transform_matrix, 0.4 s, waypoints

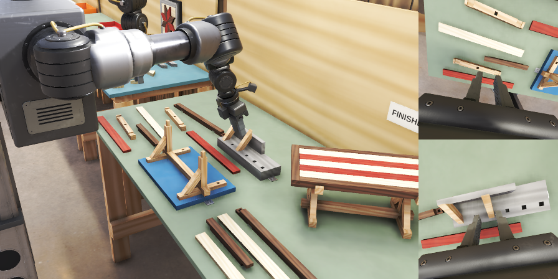R 642 12 110, 35 0 -94, 1 -100 0, 30. L 437 391 208, 1 0 -100, 1 -100 0, 24. Base. Camera -66 -1016 714, 44 77 -46, 87 -49 1
right matrix: 0.937 0.011 0.349 0.642 0.011 -1.000 0.004 0.012 0.349 0.000 -0.937 0.110; gripper: 0.030
left matrix: 1.000 0.012 0.007 0.437 0.012 -1.000 -0.001 0.391 0.007 0.001 -1.000 0.208; gripper: 0.024
base: 0.000 0.000 0.000

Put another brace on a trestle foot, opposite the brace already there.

right matrix: 0.938 0.009 0.346 0.659 0.009 -1.000 0.002 0.009 0.346 0.001 -0.938 0.058
left matrix: 1.000 0.012 0.007 0.436 0.012 -1.000 -0.001 0.391 0.007 0.001 -1.000 0.208
